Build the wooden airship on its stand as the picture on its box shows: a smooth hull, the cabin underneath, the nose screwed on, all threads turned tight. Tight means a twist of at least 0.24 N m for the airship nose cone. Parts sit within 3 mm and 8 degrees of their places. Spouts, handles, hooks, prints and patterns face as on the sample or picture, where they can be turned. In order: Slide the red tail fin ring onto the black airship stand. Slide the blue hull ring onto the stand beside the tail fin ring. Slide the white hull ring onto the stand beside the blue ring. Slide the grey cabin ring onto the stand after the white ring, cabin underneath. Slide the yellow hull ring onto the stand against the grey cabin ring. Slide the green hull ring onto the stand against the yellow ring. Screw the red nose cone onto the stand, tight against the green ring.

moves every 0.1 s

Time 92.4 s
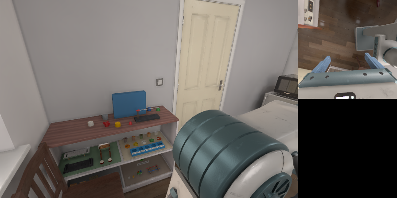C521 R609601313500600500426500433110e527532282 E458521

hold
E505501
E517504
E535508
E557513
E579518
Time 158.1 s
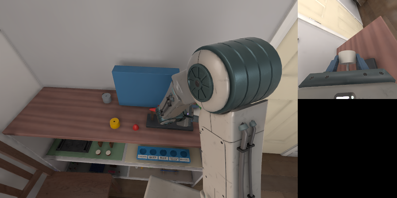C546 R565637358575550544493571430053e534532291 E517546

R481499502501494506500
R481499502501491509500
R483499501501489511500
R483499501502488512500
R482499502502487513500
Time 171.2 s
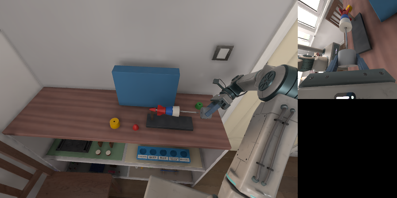C546 R573638355425550456507572569053e592558314 E517546

hold
hold
hold
R495501501498499500496
R490502501497499501509
R490502501
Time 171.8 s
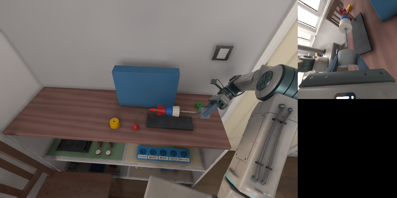C546 R571638355426549454506573568052e591558315 E517546

R494500500
R496499500
R496499501
R495499500
R496499500
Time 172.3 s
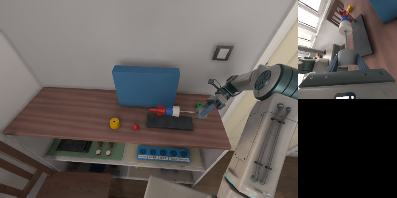C546 R568638355426548454506573568053e590558315 E517546

R496500500
R496501500
R495501500
R495501500
R495500501
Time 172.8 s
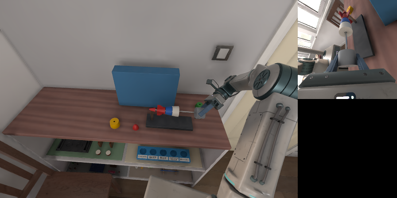C546 R566638355425548454506573568053e589557316 E517546

R495500501
R495500501
R496500500
hold
hold
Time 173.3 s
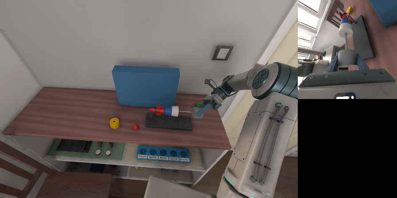C546 R564638356426548454506573568053e588557316 E517546

hold
hold
hold
R500500499
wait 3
R498500500
R496501500
R492501500
R488501501
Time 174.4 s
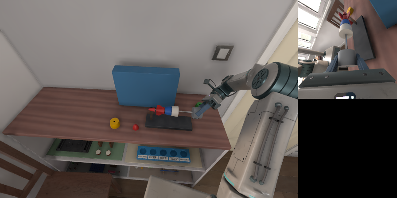C546 R562638356425548454506573568053e587557316 E517546

R484501501
R482501501
R482501501
R484501501
R487501501
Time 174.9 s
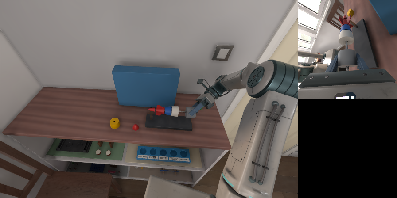C546 R554638356426548454506573568053e584555316 E517546

R490501501
R493501501
R496501500
R498501500
hold
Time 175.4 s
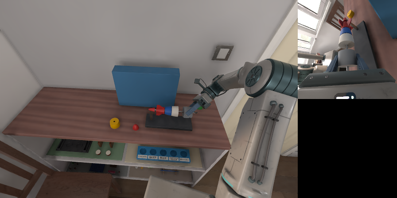C546 R551638357425548454506573568053e582555316 E517546

hold
R500501500500500500516
hold
hold
hold
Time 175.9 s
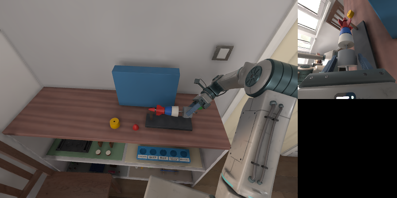C546 R551639357425548454506573568069e582555316 E517546

R502498502
R506494506501500499500
R504488510504501497500
R497481514508503493500
R484477513511504490506
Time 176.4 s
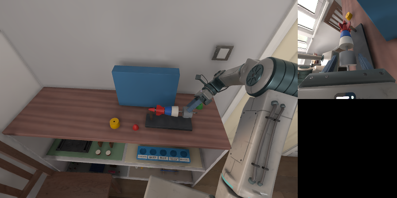C546 R551634360427555458511569572069e580552314 E517546

R471476509512504488500
R462478503512503487500
R456481498512501486500
R454484495511500486500
R454487493510500487500
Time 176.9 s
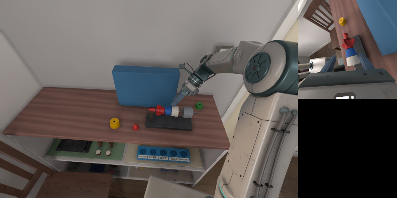C546 R534624362440576474526549583075e564535299 E517546

R453491492510499488500
R452495491509498488500
R451498491508497487500
R451501492508497487500
R451505493508496488500
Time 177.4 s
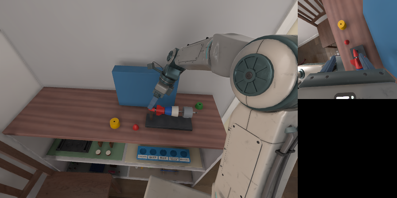C546 R506621357462592488533526591075e550529289 E517546

R451508494507496489500
R452512496506495490500
R452515497505494490500
R453519498504493490500e473513518
R454522499504492490500e471516521
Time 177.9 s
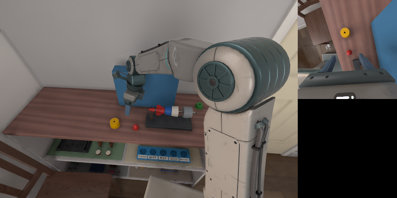C546 R481628355482598495526510596075e536532293 E517546

R457525501504492490500
R459528503504491490500
R465529504503491492500
R473528504502493494500
R483523503502495496500
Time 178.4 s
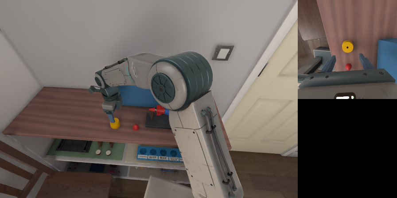C546 R461642356498600499512501599075e519544303 E517546

R491516501
R497509501
R501503500500500500500
hold
hold
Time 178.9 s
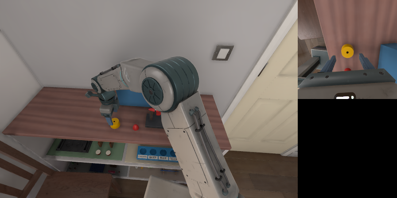C546 R459647357500600500510500600075e515546305 E517546

R500500500
hold
R500502500
R500505500
R500511500
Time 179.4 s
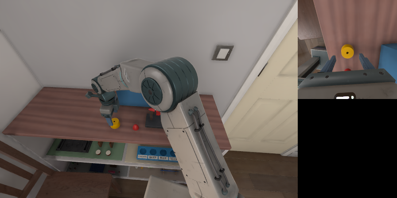C546 R458648357500600500510500600075e515547305 E517546

R500516500
R500519500
R500520500
R499519501501500500500
R500517500501500500497
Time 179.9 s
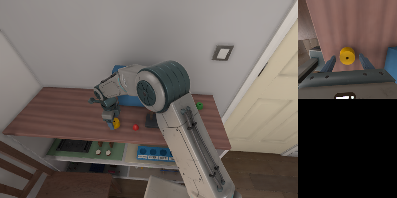C546 R458658357500600501510499600075e512551308 E517546

R500514500
R501510500500500500497
R501507500
R500504500500500500497
R500502500
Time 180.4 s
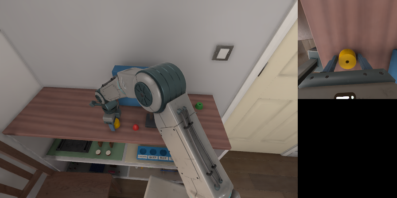C546 R458663357501600501510499600066e511553309 E517546

R500500500500500500497
hold
R500500500500500500497
hold
R500500500500500500497
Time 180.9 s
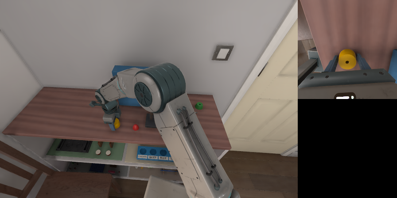C546 R458663357501600501510499600057e511553309 E517546

hold
R500499500500500500497
hold
R500500500500500500497
hold
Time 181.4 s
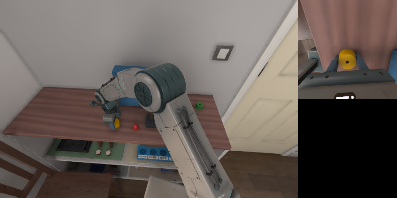C546 R458663357501600501510499600052e511553309 E517546

R501500500500500500497
R501499500
R500495499
R500490499
R500481500
R500474500
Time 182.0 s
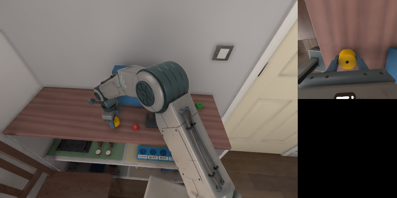C546 R458657357501600501510499600051e512551308 E517546

R500472500e510490494
R500476500e509492496
R501486501e504495497
R500495500
hold
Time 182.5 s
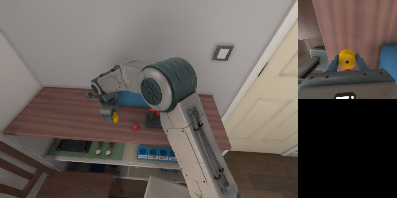C546 R458649357501600501510499600051e515547306 E517546

hold
R504495500500500502500
R510488500499500504500
R521479499498500508500
R532474499497500512500
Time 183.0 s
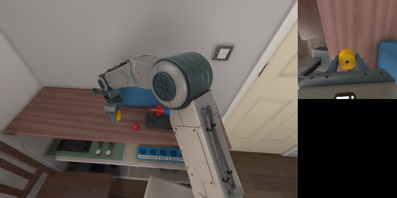C546 R464643357492600499510502600051e521543304 E517546

R539472499497501514500
R543472499497501515500
R544473499498501515500
R545474499499501514500
R545476499499502514500
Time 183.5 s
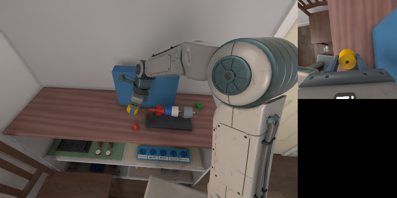C546 R487629356466594496510508599051e544532294 E517546

R545477500499502514500
R547478500500502515500
R548480500501502515500
R548481500502502515500
R548483501502501515500
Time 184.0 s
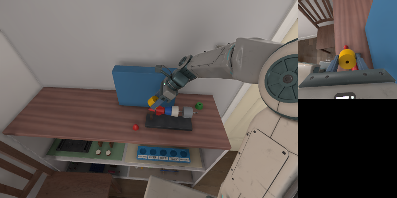C546 R512618356442581499512510599051e558527283 E517546

R549485500502501516500
R550488500503502517500
R550491500503502518500
R550493501504502518500
R550498501504502518500
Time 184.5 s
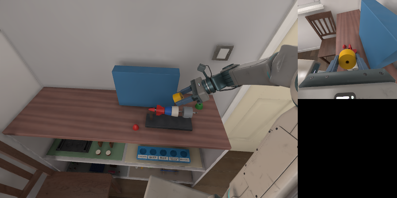C546 R538613357419559506513508599051e570528282 E517546

R549502500504501518500e540516511
R547507500504501518500e545521514
R546512500505501518500
R543519499505500518500
R541525499504500518500
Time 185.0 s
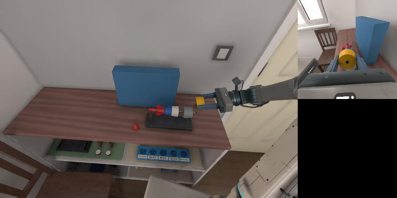C546 R560617357406532510512504599051e594540289 E517546

R535532499504499518500
R526535499504498517500
R513534499503498514500
R501528500502498511500
R493517500501499507500
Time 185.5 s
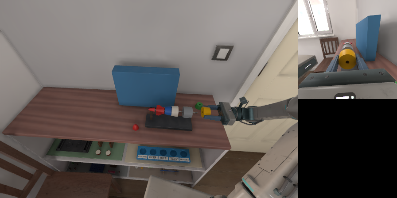C546 R571635356400502508508501600051e614564299 E517546

R490508501
R493502500
hold
hold
hold
R496501501500500500496
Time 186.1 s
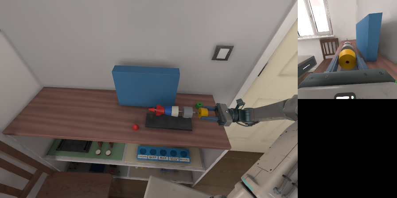C546 R569636357400501509509501600051e615566300 E517546

R493501502500500501509
R492501502
R494500501
R495500500
R496499500
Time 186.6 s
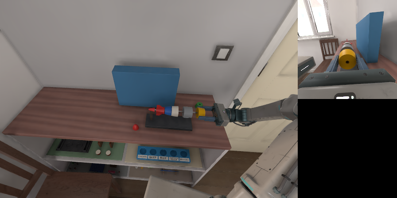C546 R566637357400500509509501600052e614566301 E517546

R496499500
R496499500
R495500500
R495500500
R496501501
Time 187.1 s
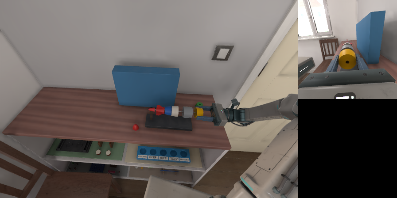C546 R563637357400500509509501600052e613565302 E517546

R496501501
R496500501
R495500501
R495500501
R496500501
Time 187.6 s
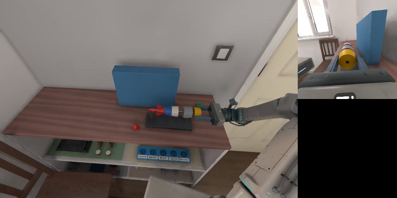C546 R561637358400500508508501600052e613565302 E517546

R498500500
R499500500
hold
hold
R497500500
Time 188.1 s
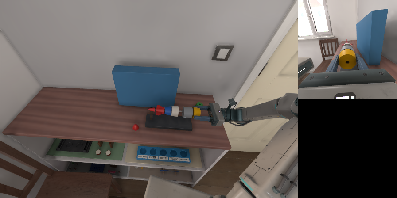C546 R560637358400500509509501600052e612565302 E517546

R494500500
R489500501
R485500502499500500500
R485500501
R487500501499500500500
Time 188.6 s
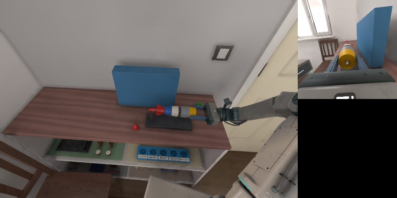C546 R554637358400500509509502600052e611564304 E517546

R491500501499500500500
R494500501
hold
hold
hold
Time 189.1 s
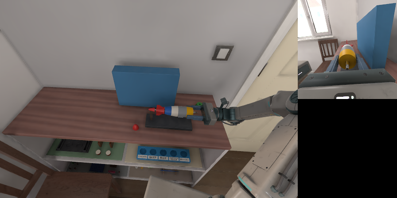C546 R552637358400500509509503600052e610564304 E517546

R500500500500500500517
hold
hold
hold
R504500499
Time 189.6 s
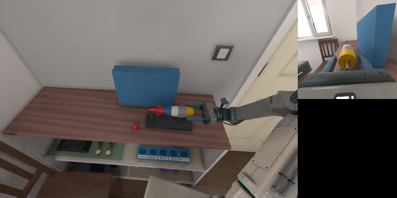C546 R552637358400500509509503600069e610564304 E517546

R511500499
R523501499499500497500
R536502499499500493500
R538504500498500489500
R530505503497501485500
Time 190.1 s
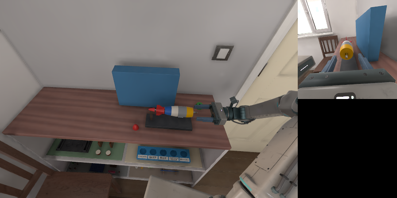C546 R563637358401507509509503600069e611562301 E517546

R520506506496501482500
R513506507496502481500
R509507509496502481500
R506506510497502482500
R503506512497502482500
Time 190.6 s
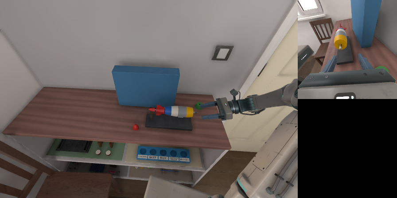C546 R572641362410542510514507599069e602553300 E517546

R502506513496502481500
R501507515496502481500
R501507517496502481500
R502507519496502482500
R502506520496502482500
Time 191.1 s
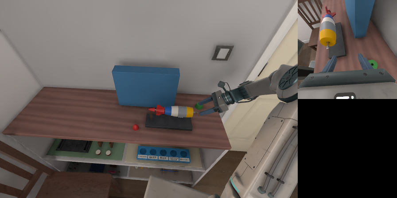C546 R573644369427568509519508598069e590547303 E517546

R504505522496502481500
R507504522496502481500
R508503522496502481500
R510502521497503482500
R510501519497503482500
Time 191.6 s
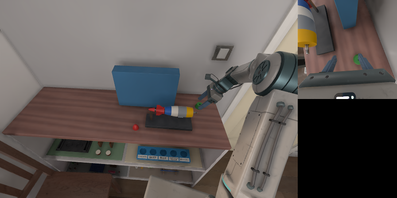C546 R576646381454589506526507596069e578546309 E517546

R510500516497503481500
R509499513497503481500
R507499510497503482500
R506500507497503483500
R503501505497502485500
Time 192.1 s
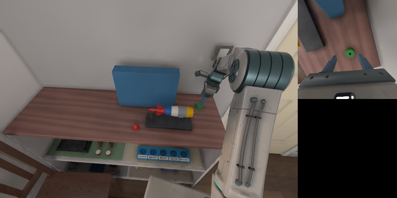C546 R581646389489599502533502594069e565546314 E517546

R501503503498502489500
R501505501499501493500
R501505500
R500502500500500499500
hold
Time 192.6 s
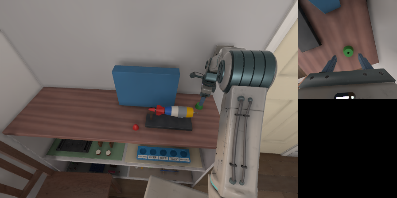C546 R582648390500600500535500594069e560547316 E517546

hold
R501503500
R501508500
R502515501
R502520502
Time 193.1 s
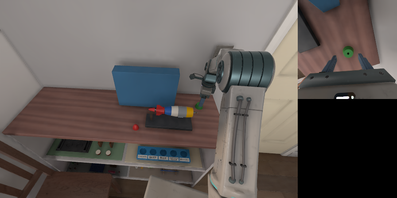C546 R582651390500600500535500594069e560549317 E517546

R502522502
R501521501500500500497
R501518500500500500496
R500515500
R500510500500500500497e504504503
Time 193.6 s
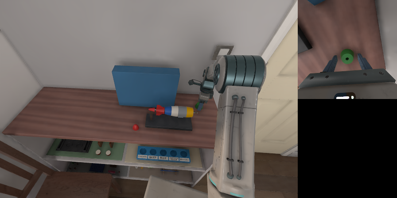C546 R583661390500600500535500594065e561553321 E517546

R500506500
R501502500500500500497
hold
R500500500500500500497
hold
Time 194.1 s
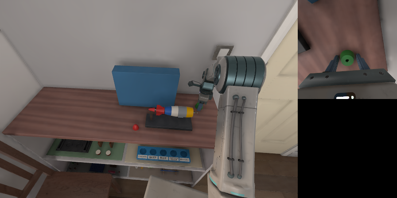C546 R583663390500600500535500594056e562554322 E517546

R500500500500500500497
hold
R500500500500500500497
hold
R500500500500500500497
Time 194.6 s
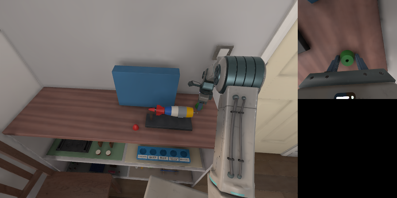C546 R583663390500600500535500594050e562554322 E517546

hold
R500500500500500500497
hold
R500499500
R500496500
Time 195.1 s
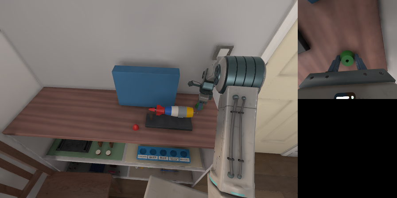C546 R583663390500600500535500594045e562554322 E517546

R500490500
R500482500
R500475500
R500475500
R500478500
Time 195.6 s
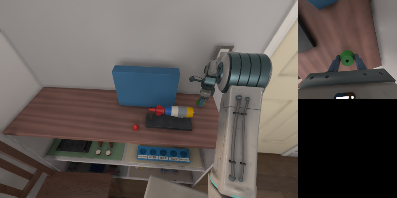C546 R583653390500600500535500594045e561550318 E517546

R500488500
R500496499
hold
hold
R500497498500500502500
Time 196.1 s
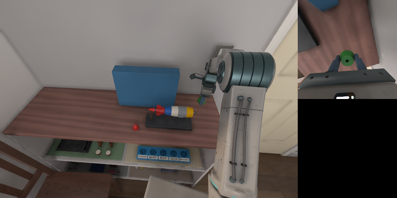C546 R583650390500600500535500594045e561549317 E517546

R499495495500501506500
R498495491499501511500
R496496487499502515500
R495496486499502518500
R494495484498502519500
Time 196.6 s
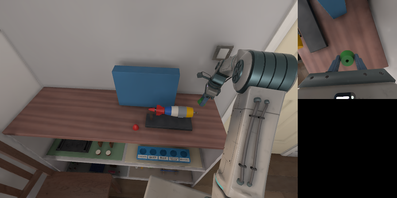C546 R581648384476597498537511592045e569547314 E517546

R494496483498503520500
R494496482498503520500
R494495481499502520500
R493494482499502519500
R493494482499503519500
